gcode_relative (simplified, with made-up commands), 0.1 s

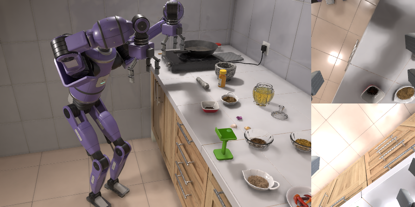R 550 -146 1236, 0 3 -100, 1 100 3, 128. L 424 242 1236, 0 0 -100, 0 100 0, 128. Camera 1377 -1046 1751, -56 68 -47, 77 64 0

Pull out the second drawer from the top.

T1 G91 G1 X2.3 Y7.9 Z-18.3 A2.4 B0.0 C-0.8 S128.0
